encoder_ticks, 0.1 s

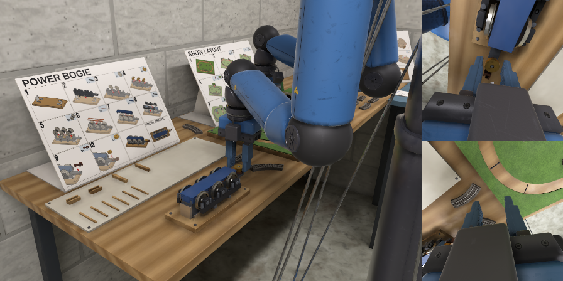R joints 16 -22 131 0 -109 24, 281 -272 117, 0 0 -100, -64 -77 0, 40. L joints -51 -8 109 0 -102 131, 274 -23 63, 0 0 -100, 99 -17 0, 32. Torso joints 818. Base. Camera 33 772 460, 34 -86 -37, -93 -37 0
2227,1795,3541,2048,806,2325,40,1470,1962,3292,2049,890,3540,32,818,0,0,2048

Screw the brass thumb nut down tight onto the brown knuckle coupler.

2227,1795,3541,2048,806,2325,40,1470,1962,3292,2049,890,3579,16,818,0,0,2048
